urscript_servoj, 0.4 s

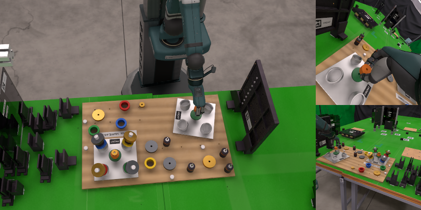R joints 2 0 127 15 7, 519 2 121, 2 7 -100, 99 -14 1, 28, tips 15 24 124, 22 67 126, 4 66 125. Torso joints 486. Base. Camera 1157 -405 1448, -46 15 -88, 22 97 6
servoj([0.0370, -0.0073, 2.2237, 0.2639, 0.1238])
rq_move(182)
set_thumb([0.015, 0.024, 0.124])
set_index([0.022, 0.067, 0.126])
set_middle([0.004, 0.066, 0.125])
set_torso([0.486])
set_base([0.000, 0.000, 0.0000])

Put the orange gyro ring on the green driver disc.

servoj([0.0369, -0.0038, 2.2286, 0.2533, 0.1291])
rq_move(221)
set_thumb([0.016, 0.037, 0.121])
set_index([0.021, 0.058, 0.123])
set_middle([0.004, 0.063, 0.124])
